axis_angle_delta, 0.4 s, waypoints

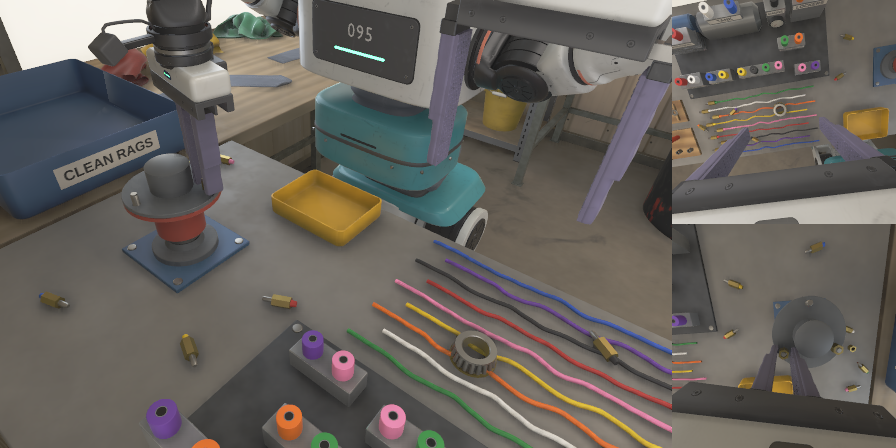R 442 -35 986, 0 0 -100, -20 -98 0, 23. L 380 340 1119, 0 0 -100, 0 -100 0, 128. Base. Camera 740 432 1326, -62 -49 -62, -63 77 2

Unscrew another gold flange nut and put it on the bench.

right position: 0.0 0.0 0.0; rotation: 0.10 -0.02 0.99 0.1; gripper: 0.0
left position: 0.0 0.1 0.0
base: 0.0 0.0 0.0
